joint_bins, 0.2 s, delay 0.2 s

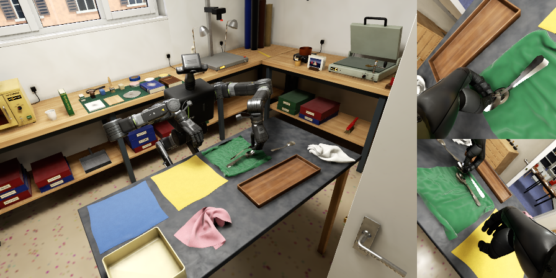R joints 123 68 -84 138 87 -79 53, 385 -196 116, 0 0 -100, 94 33 0, 21, tips 15 29 124, 21 64 125, 4 65 125, -12 65 121, -28 66 110. L joints 114 20 -93 79 92 -83 50, 559 45 66, -38 4 -92, -91 16 38, 0, tips 15 -44 123, 23 -56 125, 6 -55 124, -10 -43 56, -22 -42 51. Torso joints 176. Base. Camera 1319 -738 823, -70 46 -54, 59 80 -8

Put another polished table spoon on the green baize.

128 128 128 128 128 128 128 54 128 128 128 128 128 128 128 128 128 128 128 128 128 128 128 126 126 128 127 127 129 127 0 128 128 128 128 128 128 128 128 128 128 128 128 128 128 128 128 128 128 128
